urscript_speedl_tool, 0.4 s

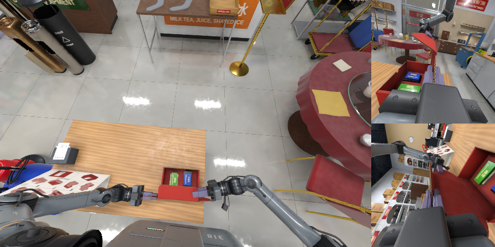R 47 721 -96, -98 11 -17, 3 91 41, 7. L -165 782 -119, 100 0 -7, -7 0 -100, 7. Base. Head 6 69. Camera 1768, 0 93 36, 100 0 0

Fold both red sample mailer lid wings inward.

speedl(in_tool([0.001, -0.021, 0.000, -0.09, 0.02, -0.32]), a=5) # right
rq_move(153) # right
speedl(in_tool([0.000, 0.000, 0.000, 0.00, 0.00, 0.00]), a=5) # left
rq_move(255) # left
set_base([0.000, 0.000, 0.000])
set_head([0.00, 0.00])
